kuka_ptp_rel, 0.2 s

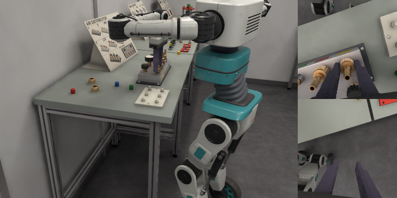R joints 119 93 -99 127 -79 107 39, 300 -399 1028, 0 0 -100, -5 -100 0, 40. L joints 86 31 -87 122 87 -93 -77, 344 85 932, 1 0 -100, -22 98 0, 35. Torso joints 372. Base. Camera -396 1185 1390, 53 -73 -43, -81 -59 2

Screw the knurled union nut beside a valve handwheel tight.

R: PTP_REL {A1 0.17, A2 -0.23, A3 0.16, A4 -0.16, A5 0.25, A6 0.25, A7 0.12}
L: PTP_REL {A1 0.00, A2 0.49, A3 0.36, A4 -0.21, A5 0.49, A6 0.18, A7 -22.89}
L: GRIP(21.9)
SET_torso({t1 -1.9})
